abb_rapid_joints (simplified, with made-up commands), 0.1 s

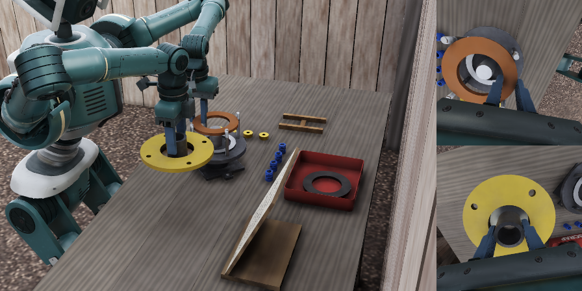R joints 136 33 -119 115 -55 76 -113, 371 -118 223, 0 0 -100, -1 100 0, 46. L joints 113 46 -103 132 -76 83 -6, 319 143 149, 0 0 -100, -100 0 0, 24. Torso joints 382. Base. Camera 861 -1167 898, -30 81 -51, 94 33 -3
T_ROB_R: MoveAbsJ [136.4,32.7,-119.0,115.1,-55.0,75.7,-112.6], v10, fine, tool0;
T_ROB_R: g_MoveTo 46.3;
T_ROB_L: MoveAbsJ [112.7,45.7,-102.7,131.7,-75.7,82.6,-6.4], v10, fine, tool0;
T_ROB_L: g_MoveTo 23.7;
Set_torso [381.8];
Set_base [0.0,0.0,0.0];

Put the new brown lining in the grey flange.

T_ROB_R: MoveAbsJ [137.0,32.7,-118.6,114.8,-54.4,76.4,-112.7], v60, fine, tool0;
T_ROB_R: g_MoveTo 36.3;
T_ROB_L: MoveAbsJ [110.5,45.2,-106.1,132.9,-80.5,79.4,-5.0], v150, fine, tool0;
T_ROB_L: g_MoveTo 14.7;
Set_torso [383.3];
